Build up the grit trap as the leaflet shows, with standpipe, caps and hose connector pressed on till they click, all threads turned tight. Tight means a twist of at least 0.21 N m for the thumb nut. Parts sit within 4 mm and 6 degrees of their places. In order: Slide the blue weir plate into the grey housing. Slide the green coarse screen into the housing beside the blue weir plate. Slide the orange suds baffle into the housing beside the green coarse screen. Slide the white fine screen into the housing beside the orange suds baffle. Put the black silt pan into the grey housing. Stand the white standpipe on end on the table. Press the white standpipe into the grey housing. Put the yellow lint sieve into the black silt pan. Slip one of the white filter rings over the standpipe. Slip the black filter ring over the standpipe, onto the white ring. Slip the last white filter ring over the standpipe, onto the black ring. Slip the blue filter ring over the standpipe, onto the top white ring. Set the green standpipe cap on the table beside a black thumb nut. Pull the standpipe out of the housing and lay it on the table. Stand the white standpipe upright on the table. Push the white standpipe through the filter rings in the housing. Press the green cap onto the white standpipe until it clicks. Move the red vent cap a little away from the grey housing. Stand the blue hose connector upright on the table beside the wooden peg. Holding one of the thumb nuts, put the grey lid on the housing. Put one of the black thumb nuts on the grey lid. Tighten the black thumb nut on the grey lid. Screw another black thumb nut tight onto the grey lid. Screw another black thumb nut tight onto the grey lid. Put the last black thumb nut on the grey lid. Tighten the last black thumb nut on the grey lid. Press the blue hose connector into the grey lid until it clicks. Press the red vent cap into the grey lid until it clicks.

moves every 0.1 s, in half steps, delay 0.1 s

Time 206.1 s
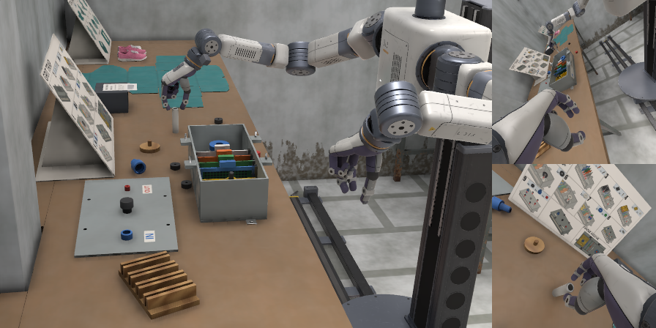C524 R446668737500600501401500483015t515525624i515568626m506543574r490540566l479539559e545636772 L554635527500600500544500410035t515478625i524429625m506428626r490460566l479461559e639600522

Ri500494500
R500500500t499504500i500494500
Rt499504500i500494500
Rt500501500i500497500
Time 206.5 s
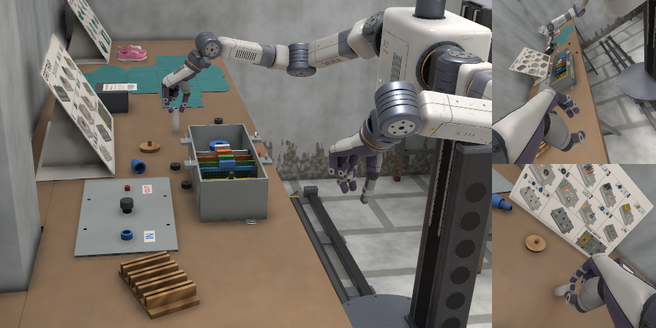C524 R446669737500600501401500483008t515529625i515561626m506543574r490540566l479539559e545637772 L554635527499600500544500410035t515478625i524429625m506428626r490460566l479461559e639600522

Rt501505499i501493498m500500499
Rt501511496i502488495m500500497r500500497l501501498
Rt502516495i503484494
Rm500500497r500500497l501500497
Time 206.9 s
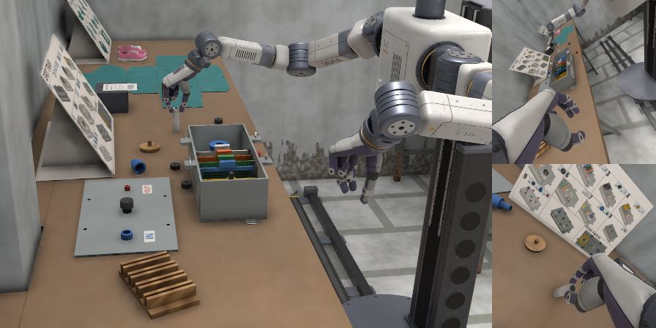C524 R446669737500600501401500483006t515530624i516558625m506544572r490541564l479540558e545637772 L554635527500600500544500410035t515478625i524429625m506428626r490460566l479461559e639600522

Rt501516496m500500497r500500497l500500498
Rm500500497l500500498
Rm500500497r500500497l500500498
R502496499
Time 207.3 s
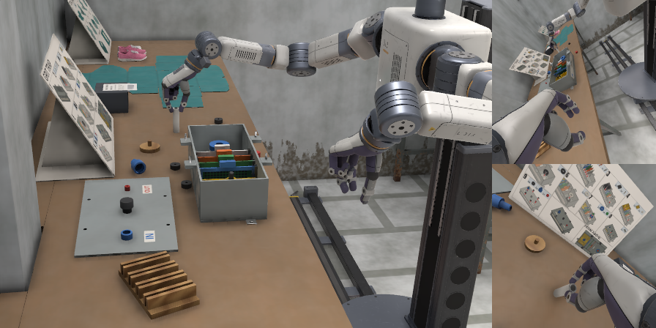C524 R446669737500600501401500483006t515530624i516559625m506544569r490540561l479540556e545637772 L554635527499600500544500410035t515478625i524429625m506428626r490460566l479461559e639600522

R505482493t502515495m500500497r500500497l500501498
R508466482
R522456458m500500497r500501498l500501498
R536452435
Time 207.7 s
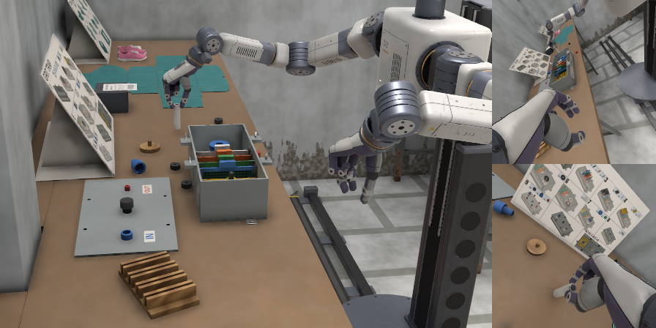C524 R449663733500600501401500483006t515531624i516559626m507544566r490541558l479541553e545636772 L554635527500600500544500410035t515478625i524429625m506428626r490460566l479461559e639600522

R544450420m500501498r499501498l500501498e489492494
R546452418e482490489
R546452418
R544454420m500501499r500502499
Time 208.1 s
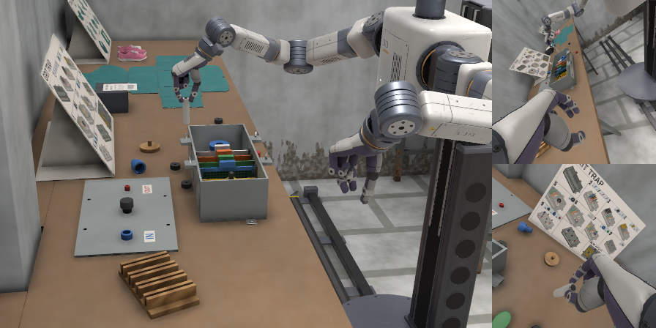C524 R459652715499600501401499483006t515531624i516559626m507545564r490541556l478541551e542634769 L555635527500600500544500410035t515478625i524429625m506428626r490460566l479461559e639600522

R543454421
R543452418
R543454418
R546460418
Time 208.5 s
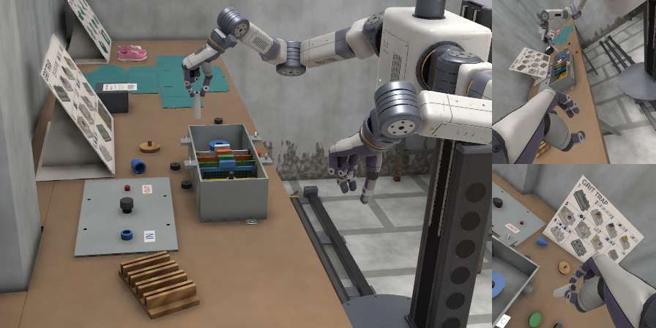C524 R467643700499600501401499484007t515531624i516559626m507546563r490543556l478542551e537634764 L554635527500600500544500410035t515478625i524429625m506428626r490460566l479461559e639600522

R547470414
R548478411502500499500
R548490411t503515495
R546504415e473492450
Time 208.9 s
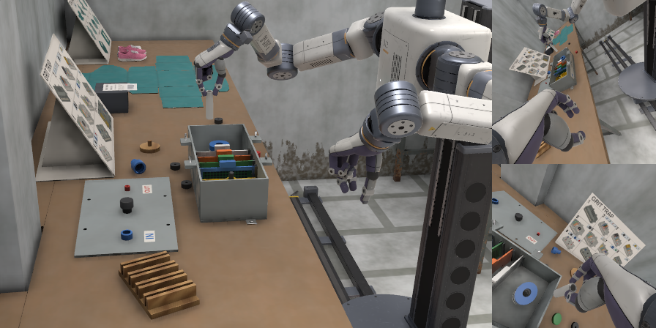C524 R478637679500600501401500484007t515531624i516559626m507546563r490543556l478542551e527634748 L554635527500600500544500410035t515478625i524429625m506428626r490460566l479461559e639600522

R536528435e485492473
R523548459e499508490
R511552482
R503540495
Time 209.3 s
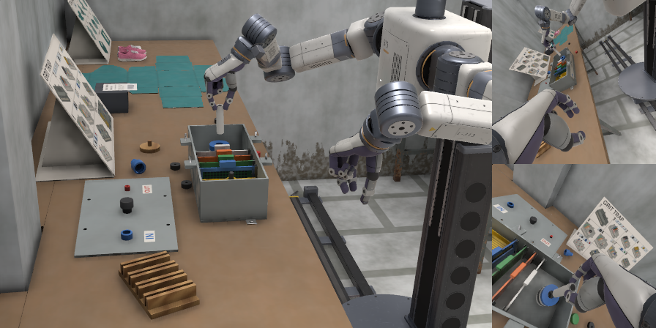C524 R484644669500600502401500484007t517531624i516559626m507546563r490543556l478542551e525634745 L555635527500600500544500410035t515478625i524429625m506428626r490460566l479461559e639600522

R500522500
hold
hold
hold
hold
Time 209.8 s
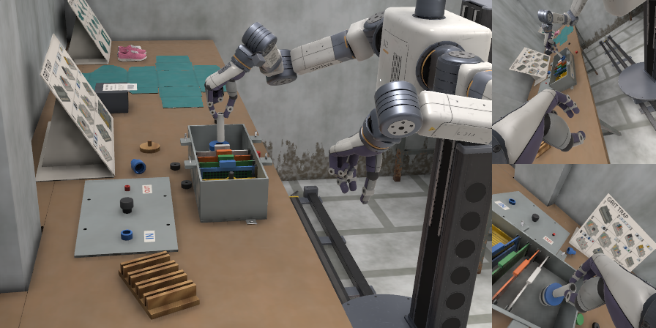C524 R484648669500600501401500483007t517531624i516559626m507546563r490543556l478542551e527637745 L554635527499600500544500410035t515478625i524429625m506428626r490460566l479461559e639600522

R498502501501500502500
R498506501501500504500
R498510501501500504500
R500512503
R498512501501500502500
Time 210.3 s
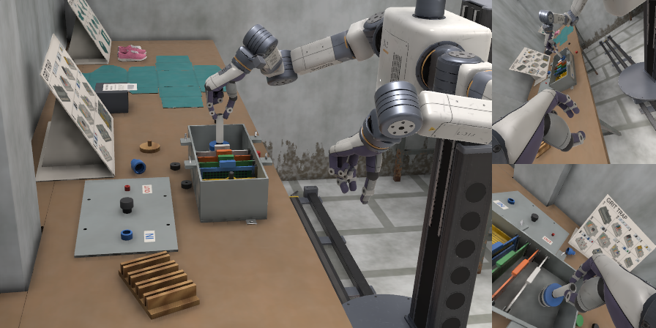C524 R484649669498600502401498483007t517531624i516559626m507546563r490543556l478542551e527637746 L554635527499600500544500410035t515478625i524429625m506428626r490460566l479461559e639600522

R500512500
R500512500
R500510500
R499510498
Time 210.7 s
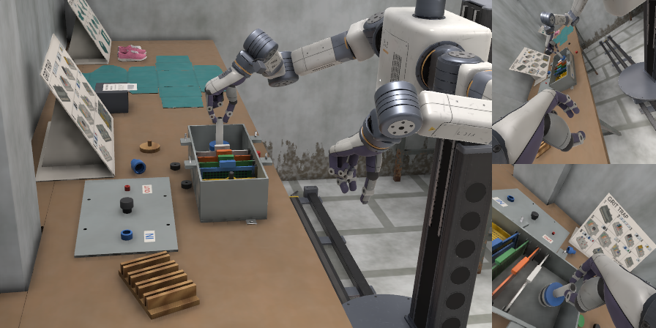C524 R484652669497600503401498483006t517531624i516559626m507546563r490543556l478542551e528638746 L554635527499600500544500410035t515478625i524429625m506428626r490460566l479461559e639600522

R499512498
R500512500
R500512500
R502512499
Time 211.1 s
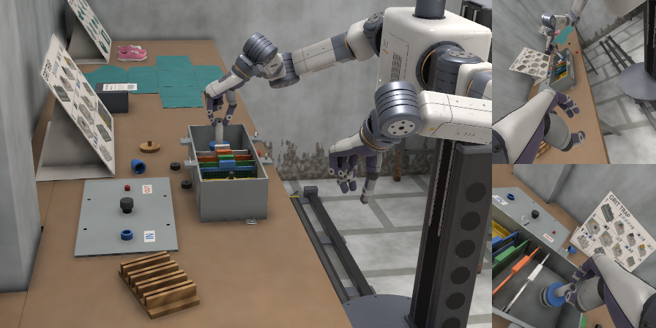C524 R484654669497600503401498483006t517531624i516559626m507546563r490543556l478542551e529639747 L554635527500600500544500410035t515478625i524429625m506428626r490460566l479461559e639600522

R502512499t500514496i502484494
R500510500
R500512500
R500512500t501511497i502489496
